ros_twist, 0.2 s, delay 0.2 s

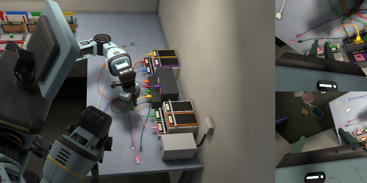R 420 -248 382, 0 0 -100, 0 100 0, 110. L 515 184 130, 23 -12 -97, 48 88 0, 22. Base. Camera 523 -656 1184, 0 67 -74, 100 7 7

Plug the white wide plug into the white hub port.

right_twist: {linear: {x: 0.000, y: 0.000, z: 0.000}, angular: {x: 0.00, y: 0.00, z: 0.00}}
right_gripper: {position: 0.110}
left_twist: {linear: {x: -0.132, y: -0.228, z: -0.065}, angular: {x: 0.02, y: -0.02, z: -0.86}}
left_gripper: {position: 0.022}
cmd_vel: {linear: {x: 0.000, y: 0.000}, angular: {z: 0.00}}
